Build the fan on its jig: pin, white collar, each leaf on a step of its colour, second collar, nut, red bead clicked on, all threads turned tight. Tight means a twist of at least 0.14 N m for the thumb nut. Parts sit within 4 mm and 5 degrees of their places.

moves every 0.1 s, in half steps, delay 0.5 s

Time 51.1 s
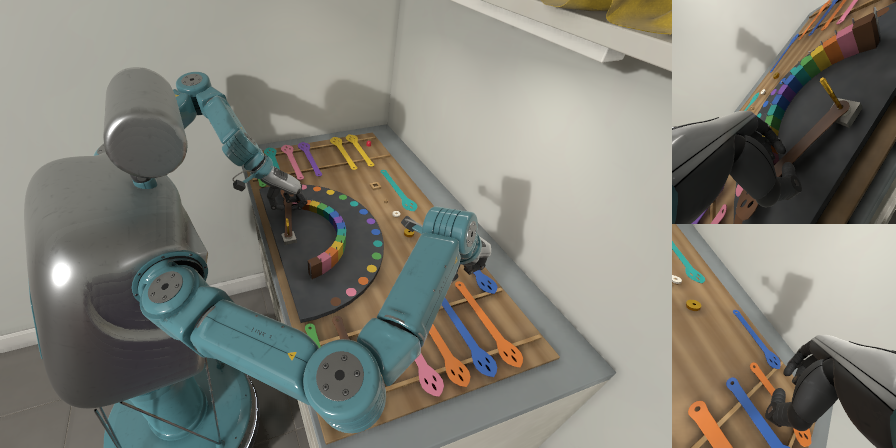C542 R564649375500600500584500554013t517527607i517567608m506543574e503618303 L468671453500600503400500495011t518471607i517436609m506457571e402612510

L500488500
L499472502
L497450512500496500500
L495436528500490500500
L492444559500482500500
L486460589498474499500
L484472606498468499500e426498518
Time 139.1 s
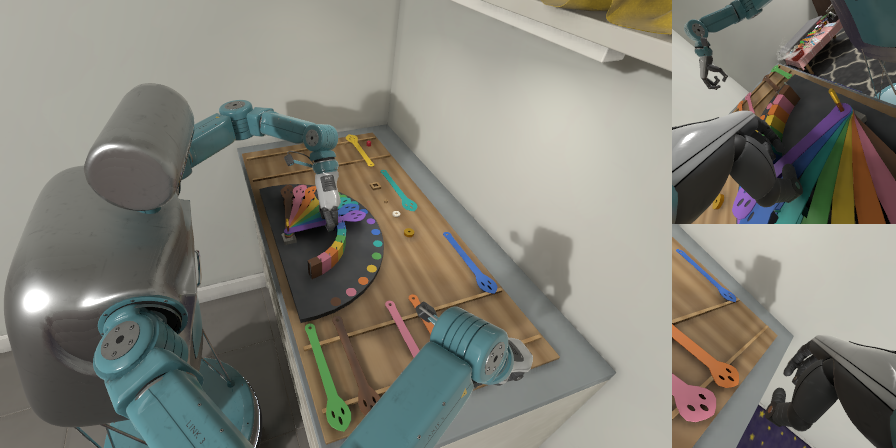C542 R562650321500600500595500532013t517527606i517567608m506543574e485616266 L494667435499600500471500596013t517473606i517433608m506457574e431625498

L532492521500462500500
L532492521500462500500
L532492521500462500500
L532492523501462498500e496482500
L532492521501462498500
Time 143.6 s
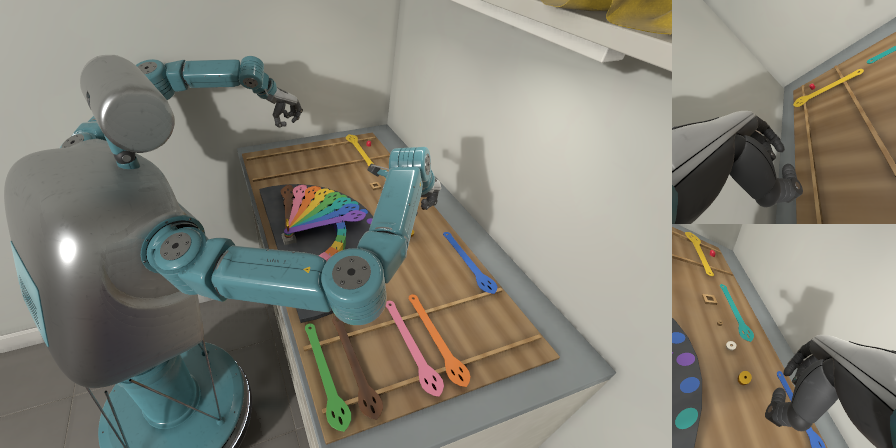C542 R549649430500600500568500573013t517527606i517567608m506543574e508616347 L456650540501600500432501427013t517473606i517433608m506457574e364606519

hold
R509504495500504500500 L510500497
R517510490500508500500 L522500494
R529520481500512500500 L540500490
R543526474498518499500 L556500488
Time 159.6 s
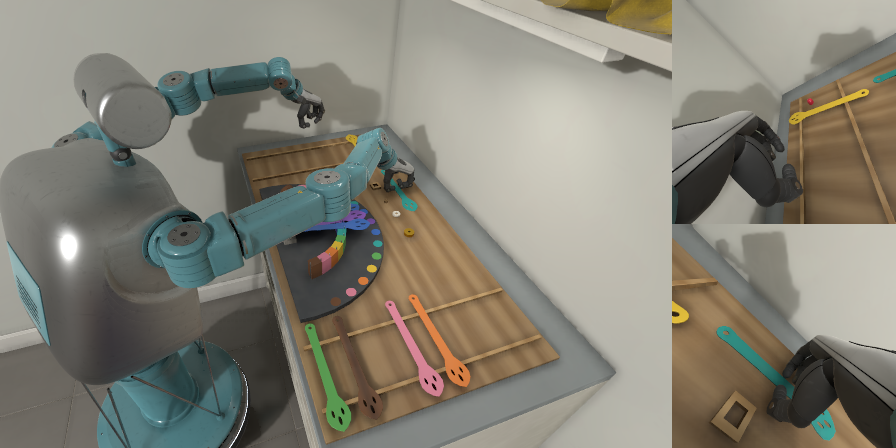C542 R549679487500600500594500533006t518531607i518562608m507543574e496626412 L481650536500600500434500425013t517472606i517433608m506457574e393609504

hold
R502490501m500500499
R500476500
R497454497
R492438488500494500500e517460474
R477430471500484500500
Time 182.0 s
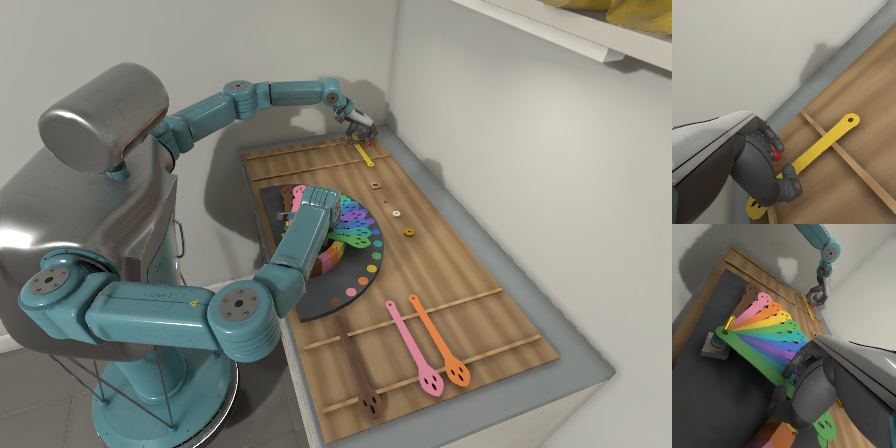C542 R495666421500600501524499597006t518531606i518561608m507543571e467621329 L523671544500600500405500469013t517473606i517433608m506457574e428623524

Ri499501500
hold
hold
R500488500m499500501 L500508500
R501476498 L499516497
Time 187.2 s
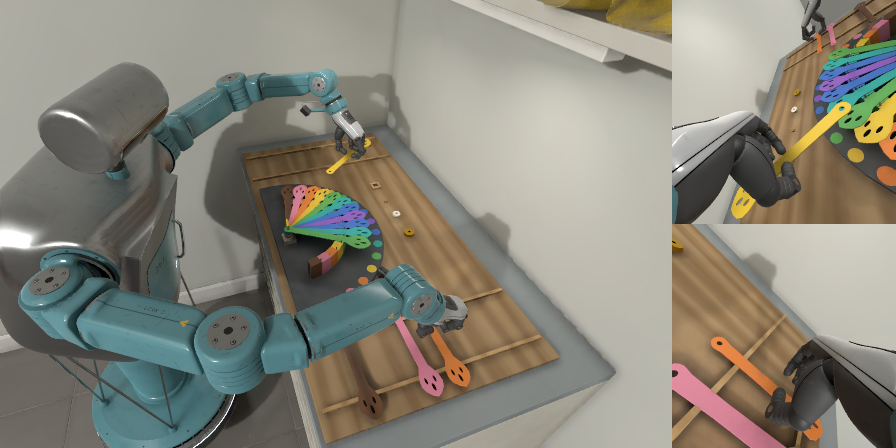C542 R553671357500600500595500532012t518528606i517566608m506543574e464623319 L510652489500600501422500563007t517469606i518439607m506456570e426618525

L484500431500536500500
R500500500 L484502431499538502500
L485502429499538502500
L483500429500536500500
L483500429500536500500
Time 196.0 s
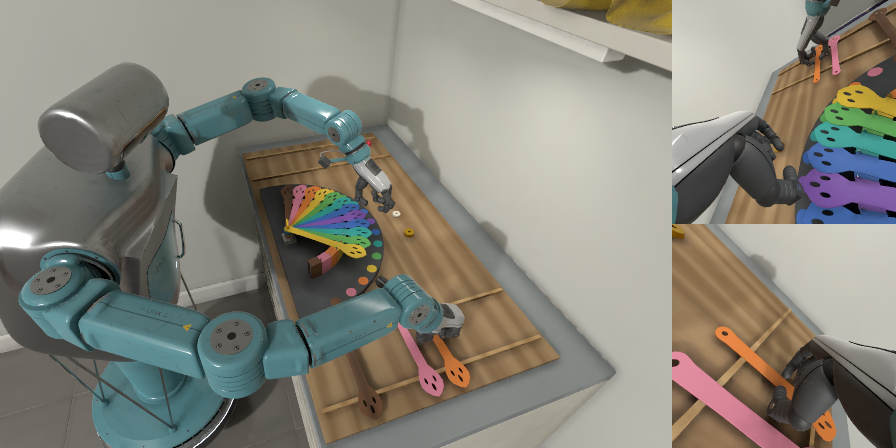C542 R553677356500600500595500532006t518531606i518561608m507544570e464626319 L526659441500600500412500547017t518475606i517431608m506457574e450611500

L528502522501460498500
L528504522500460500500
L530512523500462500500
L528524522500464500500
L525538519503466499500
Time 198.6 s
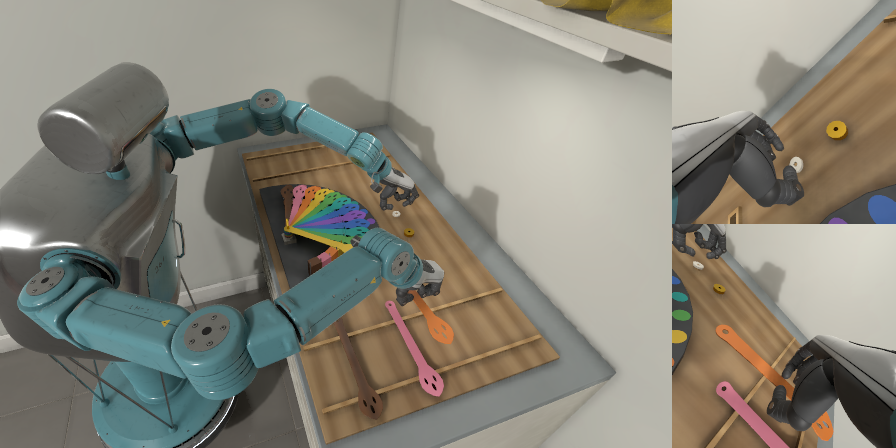C542 R538656370501600500589499546006t518531606i518561608m507544570e460613312 L544670455500600500405500469017t518475606i517431608m506457574e457613484

R421502570499478502500
R423502570500478500500
R427500566502478501500
R429502560501480503500e507492524
R441502552499484502500e506488524
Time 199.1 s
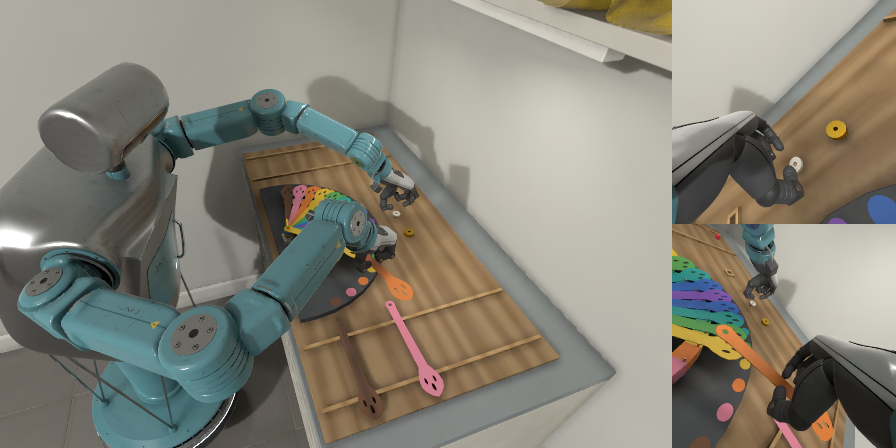C542 R519652387501600500579499561006t518531606i518561608m507544570e460610311 L544671455500600500405500469017t518475606i517431608m506457574e457613484

R453502544500486500500
R467500530502490501500
R478500517
R491500507500498500500
R497500503
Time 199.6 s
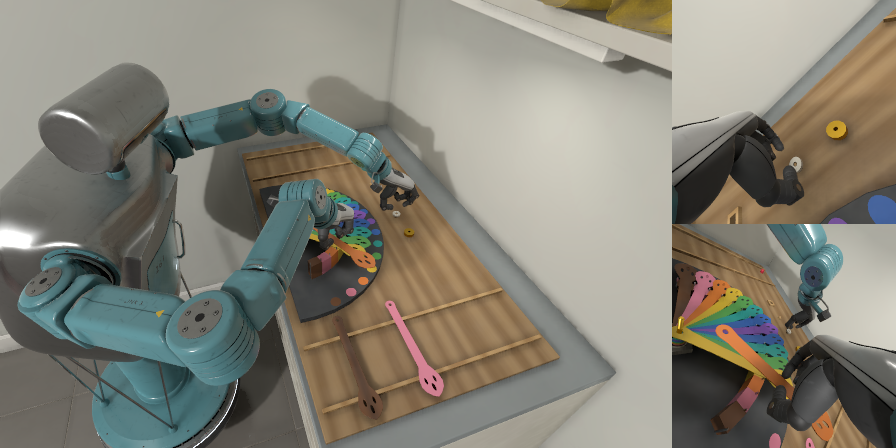C542 R499653404500600500566500575006t518531606i518561608m507544570e461609316 L544671455500600500405500469017t518475606i517431608m506457574e457613484

hold
hold
hold
hold
hold
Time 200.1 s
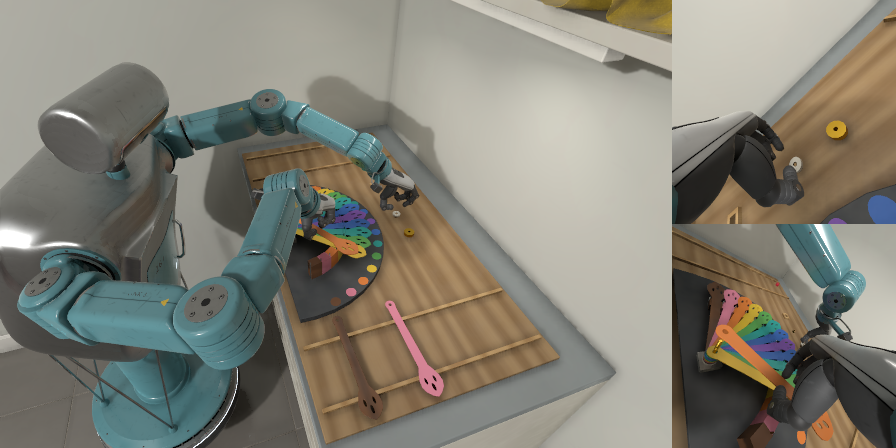C542 R490653411500600500560500580006t518531606i518561608m507544570e462607320 L544671455500600500405500469017t518475606i517431608m506457574e457613484

R502504501
R502510501498500499500
R501516503497498497500
R501518503498498495500
R501516503497500497500
R500510500
R500506500
R500506500
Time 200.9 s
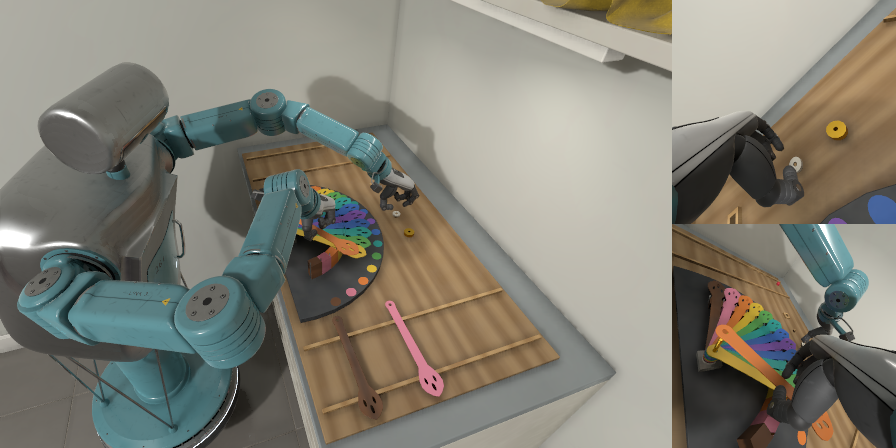C542 R491655412501600499560500580006t518531606i518561608m507544570e463608321 L544671455500600500405500469017t518475606i517431608m506457574e457613484

R500508500
R500510500
hold
R500504500
hold
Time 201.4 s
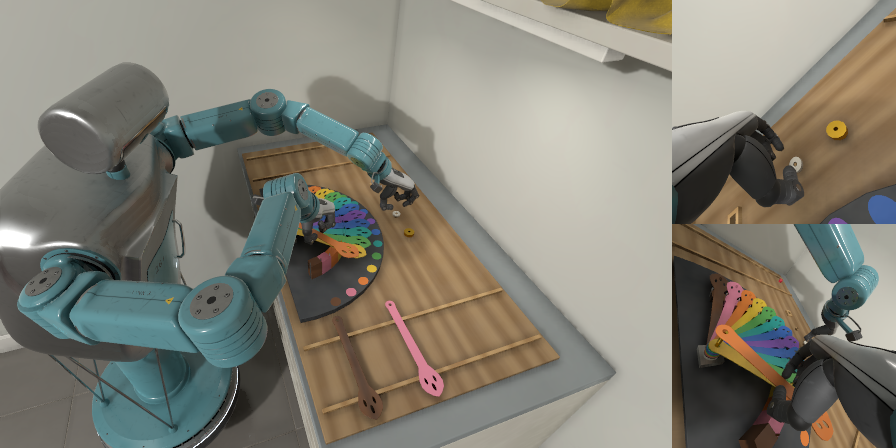C542 R491657412503600498560500580006t518531606i518561608m507544570e463609321 L544671455500600500405500469017t518475606i517431608m506457574e457613484

R500500500
hold
hold
R500508500
R500516500
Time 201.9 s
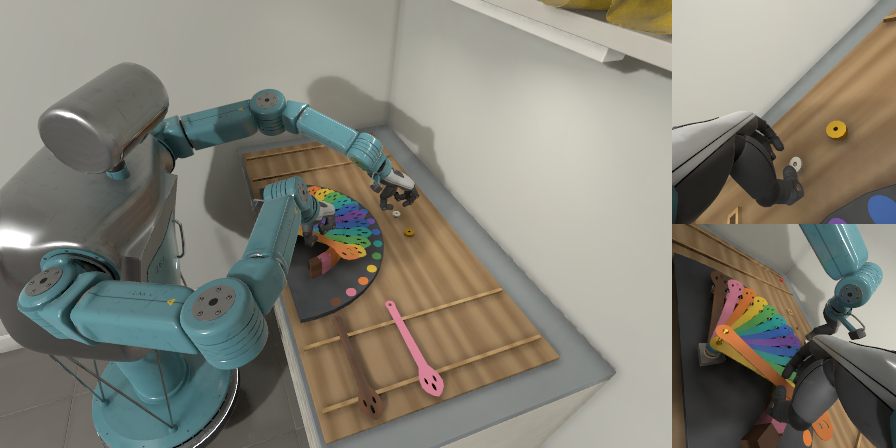C542 R491659412503600498560500580006t518531606i518561608m507544570e463610321 L544671455500600500405500469017t518475606i517431608m506457574e457613484

R500522500
R500524500501500498500
R500520500
R500514500
hold
R500502500i500498499
Ri500499500
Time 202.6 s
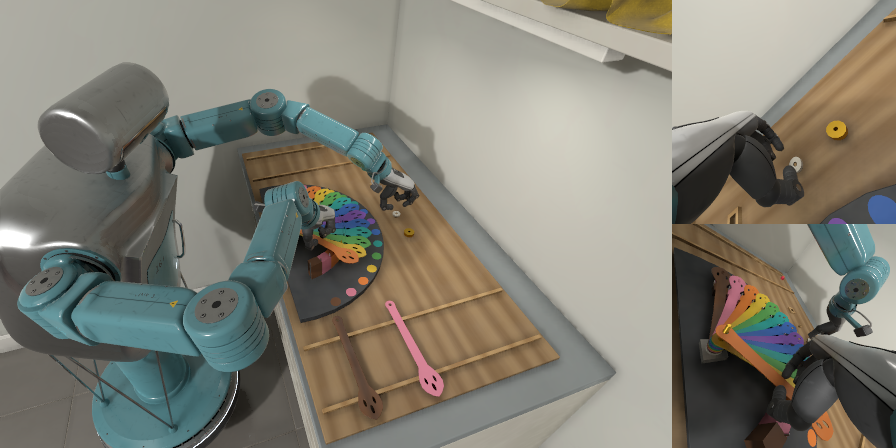C542 R491663412503600498560500580006t518531606i518561608m507544570e464612321 L544671455500600500405500469017t518475606i517431608m506457574e457613484

Rt500499500i500501500
Rt500498500
Rt500497501i500502500
Rt499496500i499505500m500500501
Rt499498500m500500502
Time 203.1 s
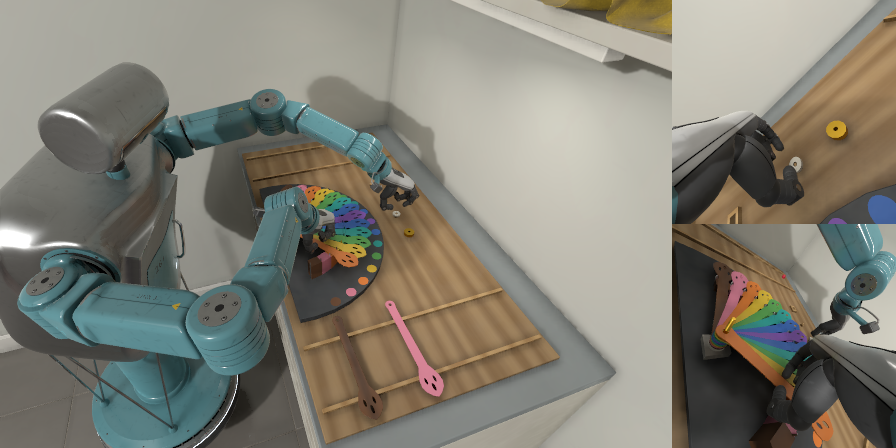C542 R491665412504600498560499580006t518531606i518561608m507544570e464613321 L544671455500600500405500469017t518475606i517431608m506457574e457613484

Rm500500503
hold
Rm499500502
hold
hold
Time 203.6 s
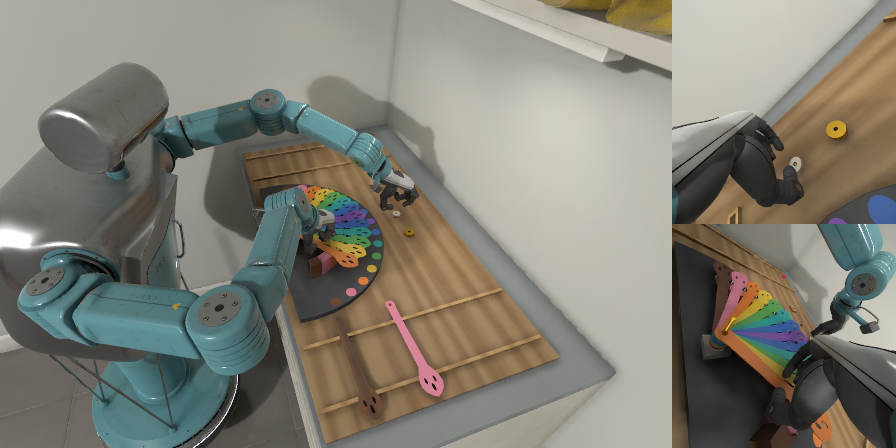C542 R491665412504600498560499580012t517527606i518565608m507544571e464613321 L544671455500600500405500469017t518475606i517431608m506457574e457613484

R500490500m500500501e497484501
R501478498e497480503
R509466488500504500500
R522460472500508500500
R541474452499514502500
R556494434499520502500
R563506422502522501500
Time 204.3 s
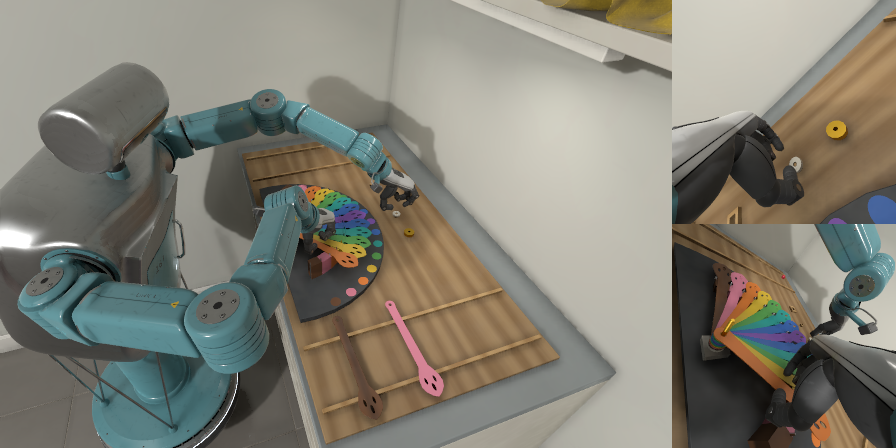C542 R491664412504600498560499580013t517527606i517566608m506544574e464612321 L544671455500600500405500469017t518475606i517431608m506457574e457613484

R564506420502522501500
R564504420500524500500e484504464
R563506422500524500500e486502471
R565508423502524501500e487506473
R564512420502522501500
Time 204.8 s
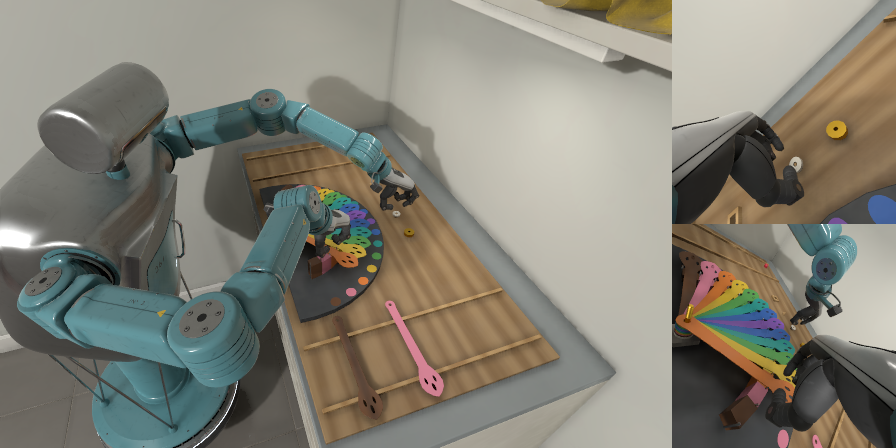C542 R502658398502600498570500571013t517527606i517566608m506544574e460611313 L544671455500600500405500469017t518475606i517431608m506457574e457613484

R563518422500522500500
R562524426500522500500
R561532427500522500500
R559536429502522501500
R550532438502518501500
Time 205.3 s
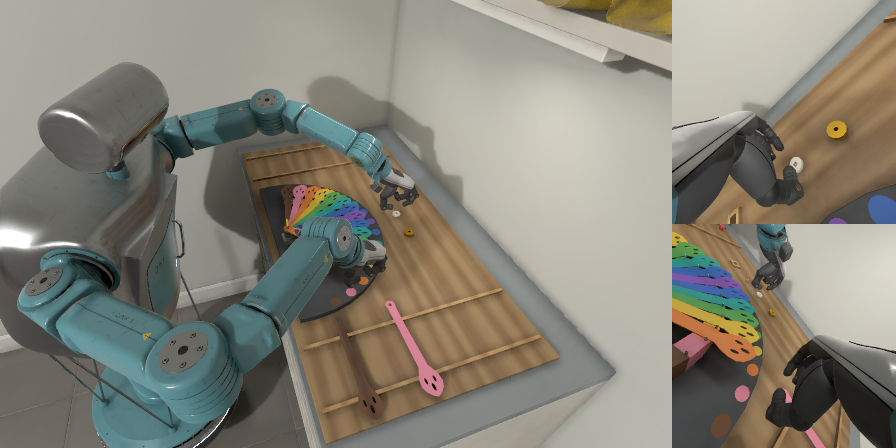C542 R519660377501600499584500555013t517527606i517566608m506544574e457613304 L544670455500600500405500469017t518475606i517431608m506457574e457613484

R541526450500514500500
R529520464498510499500e501504503
R518512477499508497500
R509504488501504498500
hold
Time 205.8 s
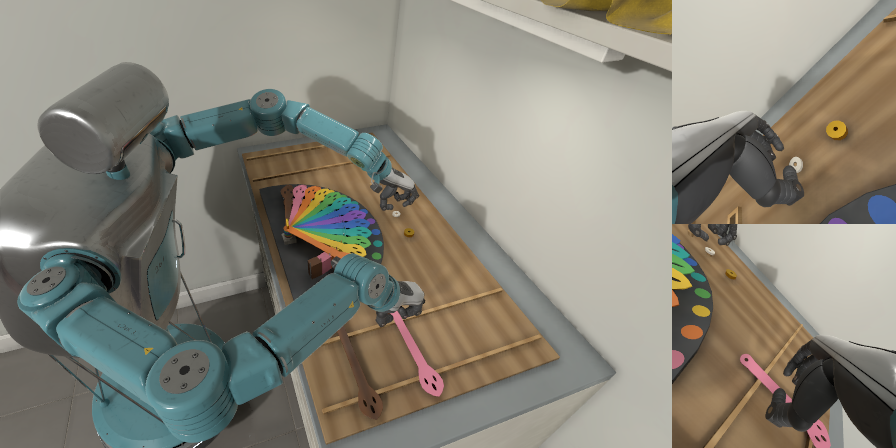C542 R535668358500600500593500538013t517527606i517566608m506544574e456619302 L544671455500600500405500469017t518475606i517431608m506457574e457613484

hold
hold
hold
R500508500
R500516500
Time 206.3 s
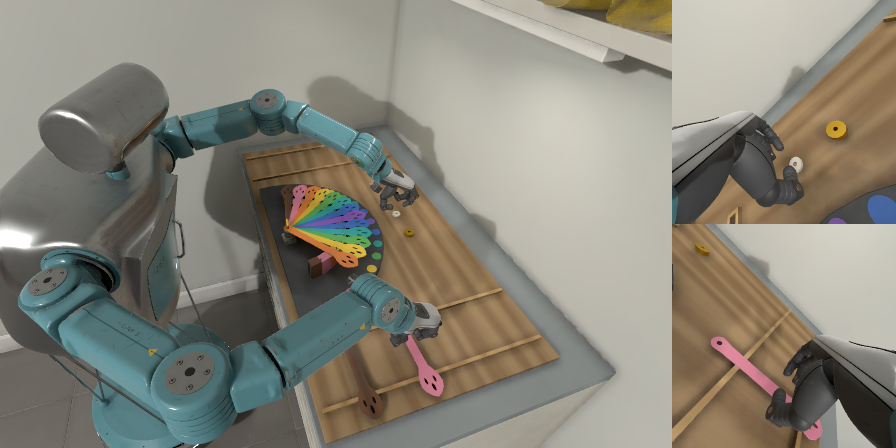C542 R539671352500600500595500532013t517527606i517566608m506544574e457620303 L544670455500600500405500469017t518475606i517431608m506457574e457613484

R500524500
R500526500
R500524500
R502516501
hold
R500502500
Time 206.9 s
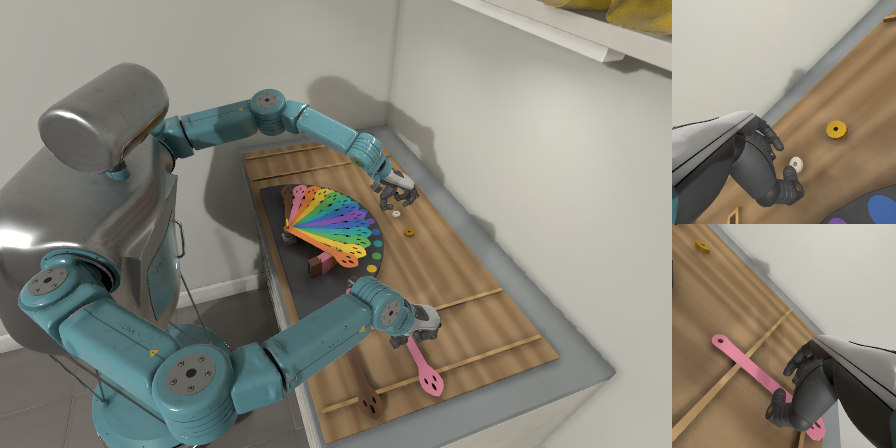C542 R539674352500600500595500532013t517527606i517566608m506544574e457621303 L544671455500600500405500469017t518475606i517431608m506457574e457613484

Rt500503500i500497500
Rt501505500i501495500
Ri501495500
Ri501495500
Rt500502500i500495500
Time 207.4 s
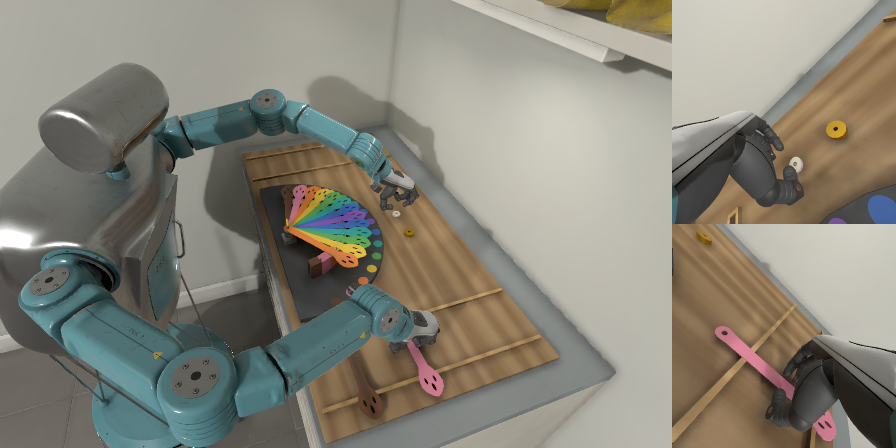C542 R539677352500600500595500532013t517527606i517566608m506544574e457623303 L544671455500600500405500469017t518475606i517431608m506457574e457613484

Rt500498499i500499499m500500499
Rm500500498
Rm500500497
Rt500502500i500498500
Rt500502500m500500498
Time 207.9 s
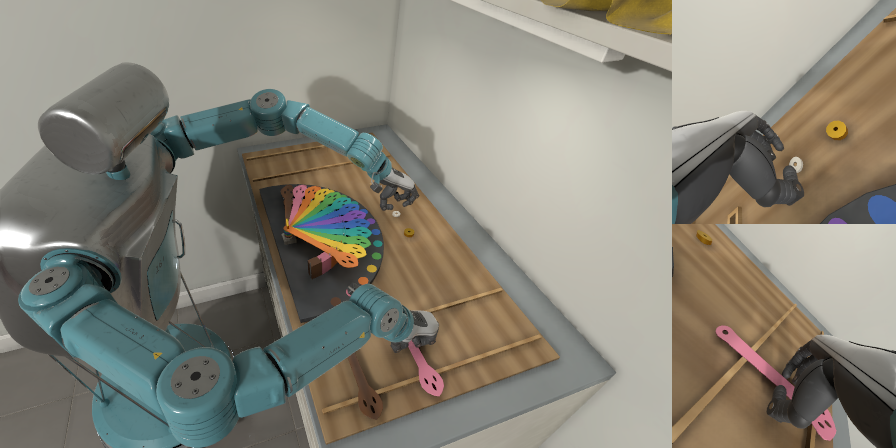C542 R539677352500600500595500532006t518531607i518561608m506544574e457623303 L544671455500600500405500469017t518475606i517431608m506457574e457613484

Ri500498500
R500498500
R500488500
R499474502
R495452507
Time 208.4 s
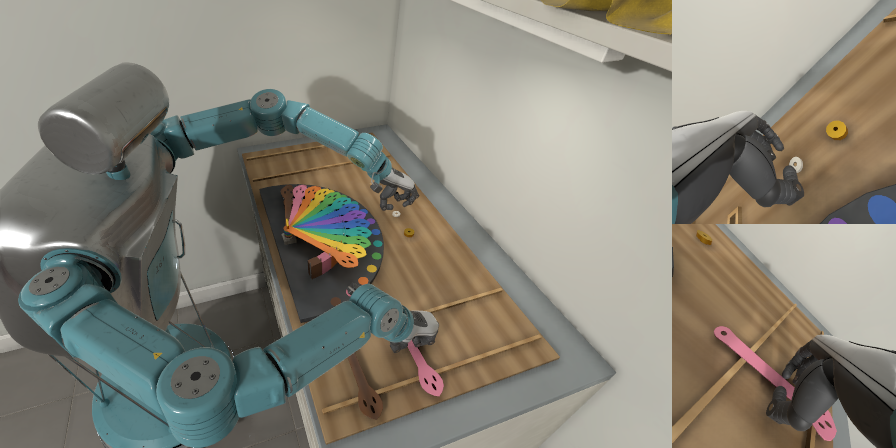C542 R539677352500600500595500532007t518530606i518560608m506544571e457623303 L544671455500600500405500469017t518475606i517431608m506457574e457613484

R486436514500498500500
R470430533500492500500e494460498
R451432552500488500500
R440442564499486502500
R434454568499484502500
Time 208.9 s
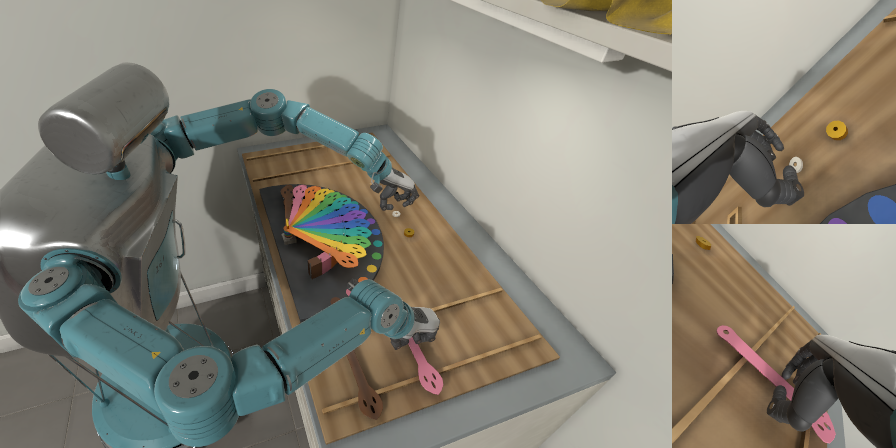C542 R539672353500600500595500532006t518531606i518560608m506544571e457621303 L544671455500600500405500469017t518475606i517431608m506457574e457613484

R431466576500484500500
R428476579500484500500
R428486579500482500500e506482517
R426496578501482503500e507482520
R425500580501484503500e511488526
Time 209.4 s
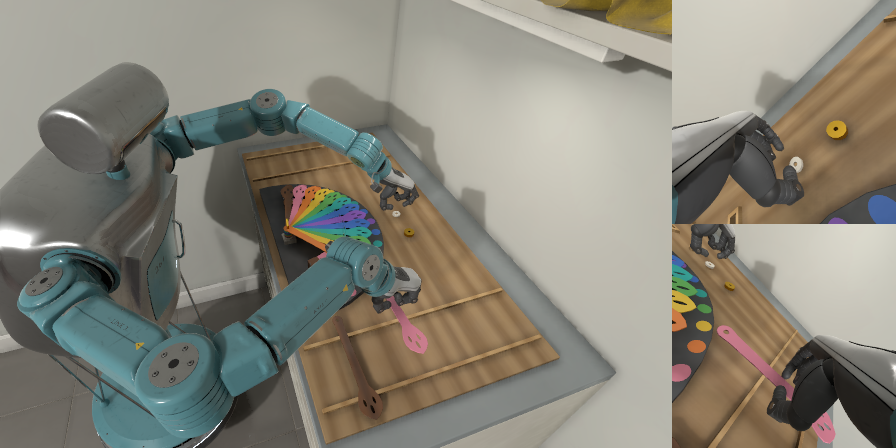C542 R526656366500600500591500542006t518531606i518560608m506544571e455612302 L544671455500600500405500469017t518475606i517431608m506457574e457613484

R425502580502484501500e513490531
R428502577500482500500e514486536
R433502572500484500500
R443502563499486502500
R454500551501488503500
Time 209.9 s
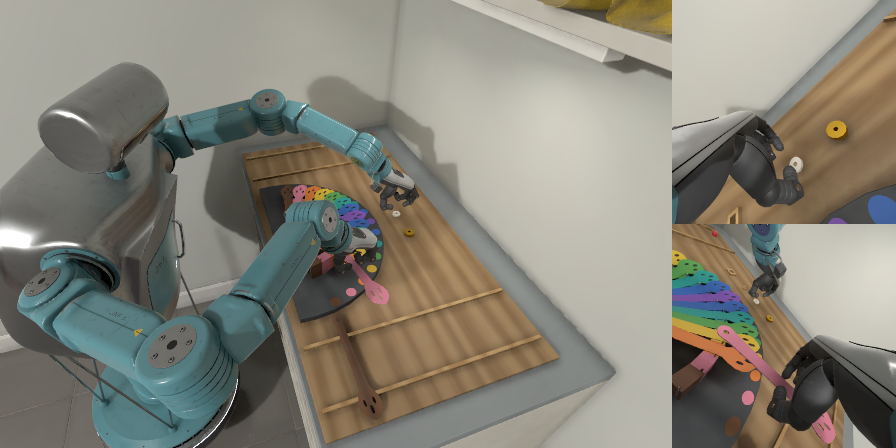C542 R507652387500600500583500555006t518531606i518560608m506544571e457608307 L544670455500600500405500469017t518475606i517431608m506457574e457613484

R467500534502492501500
R479500522
R492500510500498500500
hold
R500500500
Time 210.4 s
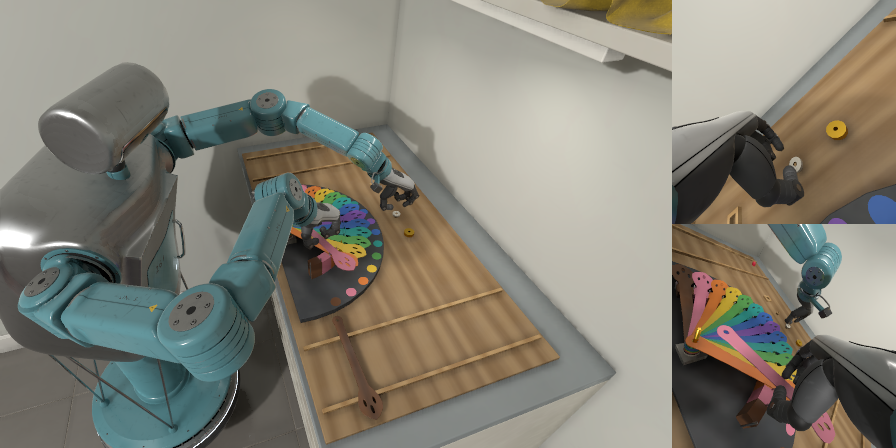C542 R491653404500600499575500566006t518531606i518560608m506544571e460605315 L544671455500600500405500469017t518475606i517431608m506457574e457613484

R500500500
hold
hold
hold
R500504500
R500510500500498500500
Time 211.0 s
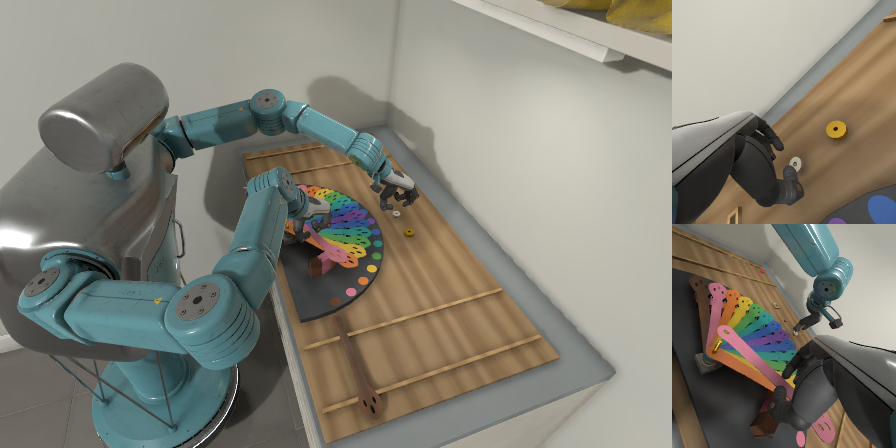C542 R487653408500600500574500568006t518531606i518560608m506544571e461605318 L544671455500600500405500469017t518475606i517431608m506457574e457613484

R500516500500496500500
R500518500498496499500
R500516500
R500512500
R500508500500498500500
R500506500
R500508500
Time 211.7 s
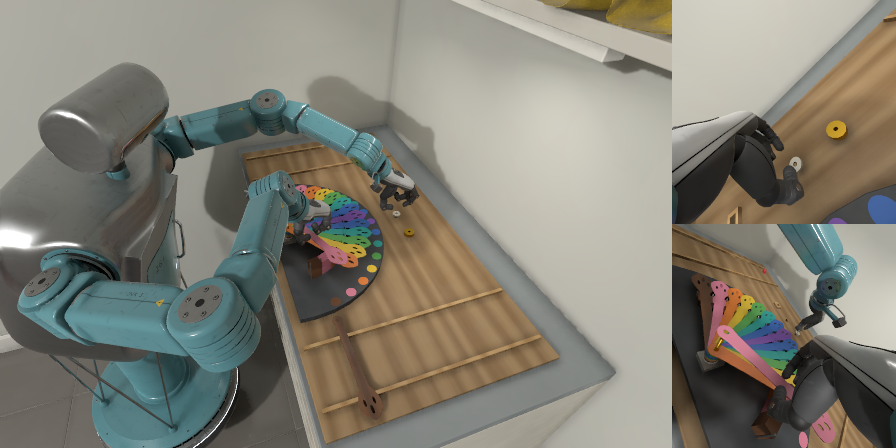C542 R488655408500600500572500569006t518531606i518560608m506544571e461606318 L544671455500600500405500469017t518475606i517431608m506457574e457613484

R500510500
hold
hold
hold
hold
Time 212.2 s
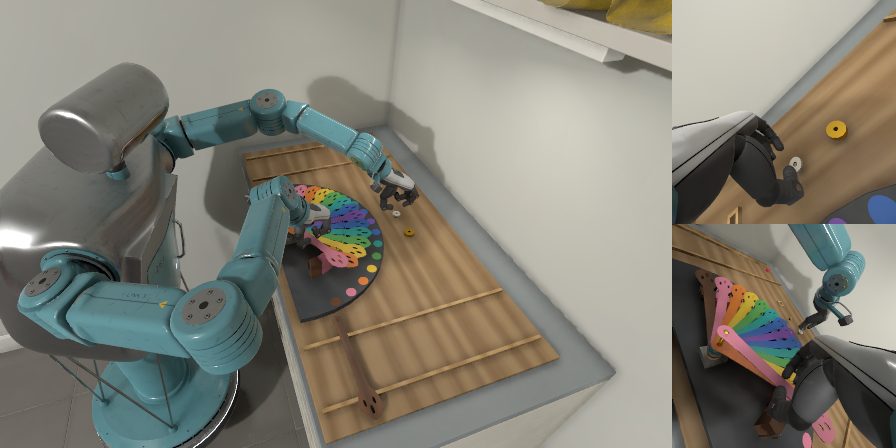C542 R488658408500600499571500570006t518531606i518560608m506544571e462608318 L544671455500600500405500469017t518475606i517431608m506457574e457613484

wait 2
R500508500
R500516500
R500522500e501504498
R500522500
R500518500
R500514500
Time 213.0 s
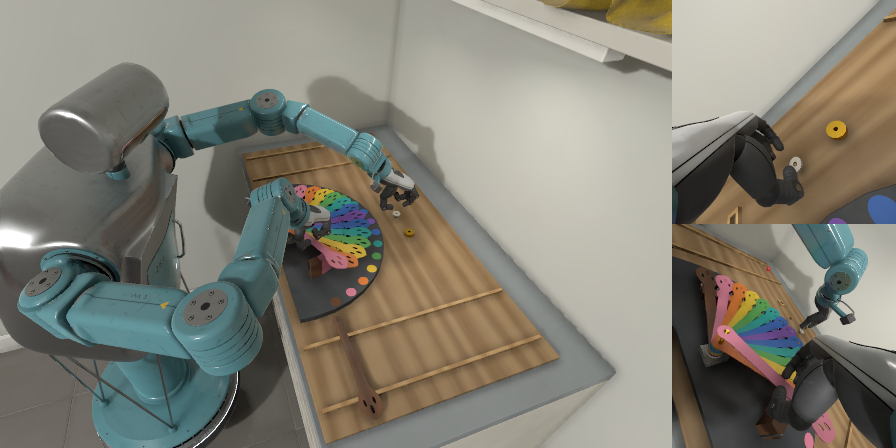C542 R488659408500600499571500570006t518531606i518560608m506544571e462609318 L544671455500600500405500469017t518475606i517431608m506457574e457613484

hold
hold
Ri500499500
Rt500499500i500501500
Rt500498500i500502500
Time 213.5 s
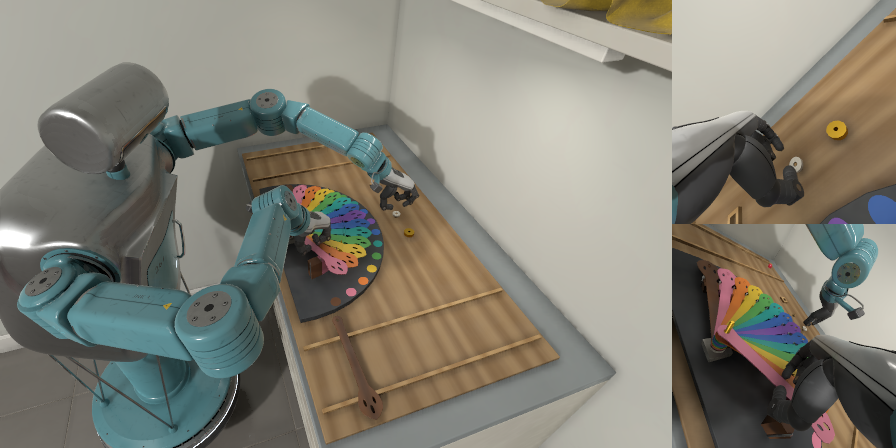C542 R488664408500600499571500570006t518531606i518560608m506544571e462610318 L544670455500600500405500469017t518475606i517431608m506457574e457613484

Rt500497501i500503500
Rt499496500i499506500m500500501
Rt499498500m500500502
Rt500499500m500500503
Ri500501499
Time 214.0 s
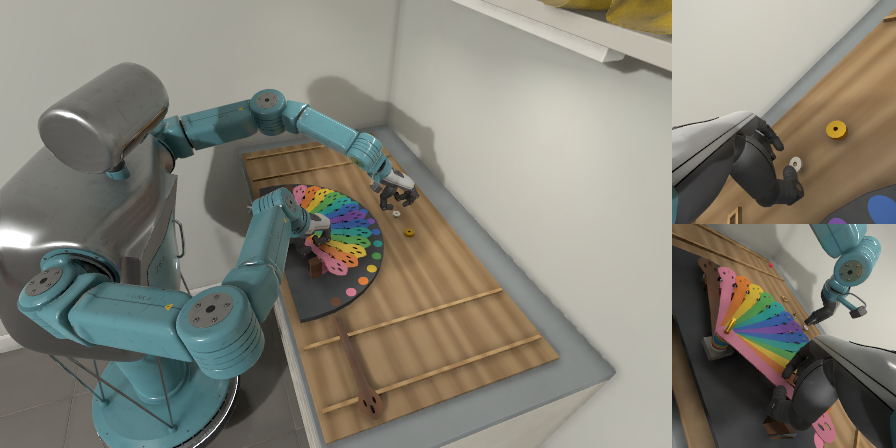C542 R488665408500600499571500570006t518531606i518561608m506544571e462610318 L544671455500600500405500469017t518475606i517431608m506457574e457613484

Rm500500502
hold
hold
R500488500
R501476496
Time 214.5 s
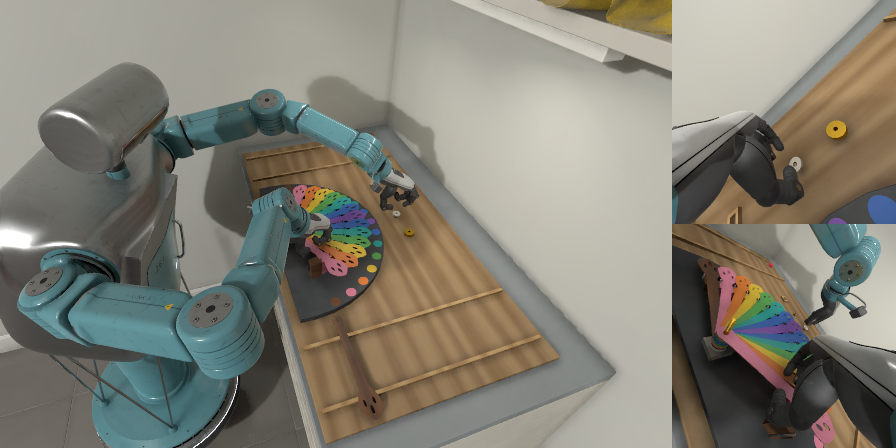C542 R488665408500600499571500570013t517527607i517567608m506544573e462610318 L544671455500600500405500469017t518475606i517431608m506457574e457613484

R507466481501504498500
R513462462501508498500
R522478433500514500500
R528496412499518502500e469500432
R533506401499520502500e464506428
R534506399500520500500e461510431
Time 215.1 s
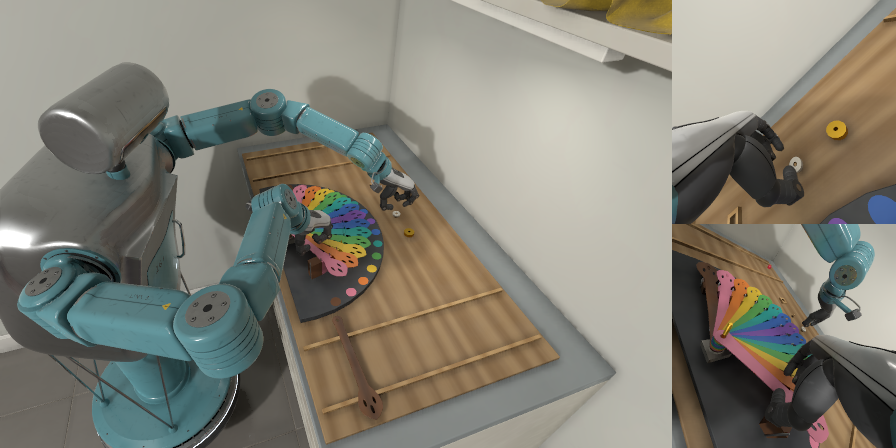C542 R488660407501600499572500569013t517527607i517567607m506544574e461609317 L544671455500600500405500469017t518475606i517431608m506457574e457613484

R534506399500518500500
R534506399500518500500
R534512399499520502500
R535518402499520502500
R533528406500520500500e462520459
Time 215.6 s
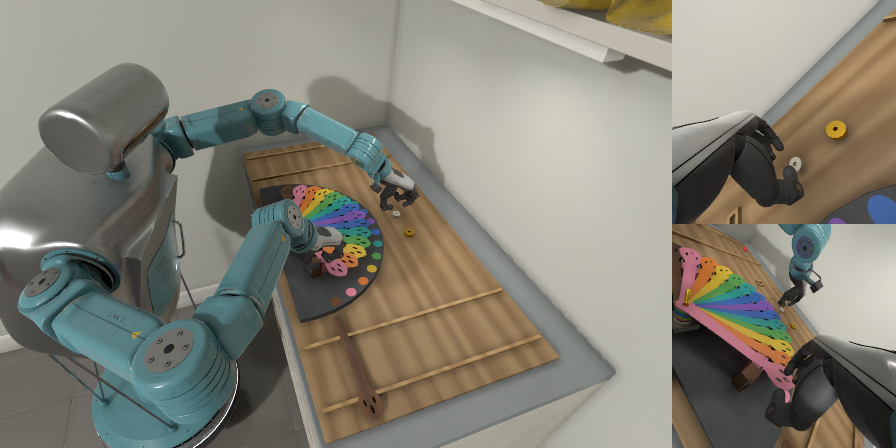C542 R496658384501600500582500557013t517527607i517567607m506544574e453609300 L544671455500600500405500469017t518475606i517431608m506457574e457614484

R532538409500518500500e465520464
R527542420500516500500e469518470
R521538435498512499500
R513526456498508499500
R509518471500506500500
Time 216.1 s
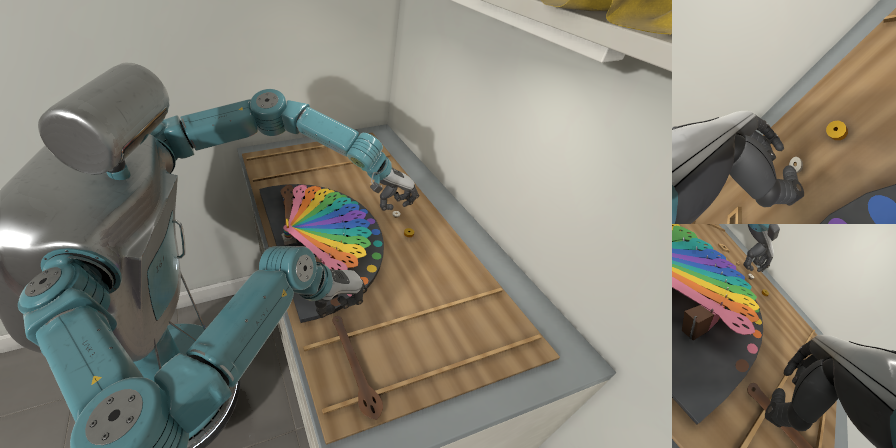C542 R504661360500600500590500544013t517527607i517567607m506544574e444614288 L544671455500600500405500469017t518475606i517431608m506457574e457613484

R505508487
R501502496
hold
hold
hold
